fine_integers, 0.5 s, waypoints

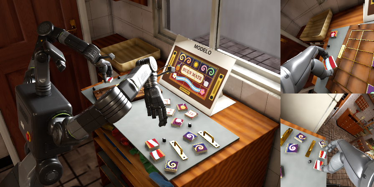R 413 -381 1035, 0 0 -100, -32 -95 0, 59, tips 15 10 125, 23 83 125, 6 83 126, -10 40 66, -21 39 59. L 458 170 964, -2 -9 -100, -77 -64 7, 43, tips 15 -18 124, 24 -76 125, 7 -76 125, -10 -41 57, -21 -40 52. Base. Camera -169 -1190 1811, 44 71 -54, 83 -56 -7
41318,-38079,103496,30963,-5166,-5,5855,1488,977,12455,2341,8326,12536,621,8339,12561,-1005,3998,6558,-2138,3890,5933,45834,16992,96402,27691,-12922,324,4338,1523,-1760,12439,2390,-7590,12514,663,-7607,12537,-963,-4087,5720,-2133,-4014,5209,0,0,0

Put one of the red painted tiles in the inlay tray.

41313,-38081,103499,30966,-5167,-4,5888,1494,966,12455,2342,8308,12536,620,8322,12558,-1008,4007,6571,-2108,3890,5933,47236,12862,95998,20755,-21314,49,2837,1604,-3053,12241,2258,-6846,12413,637,-6954,12401,-1058,-4246,5573,-2132,-4114,5126,-10,-21,-2
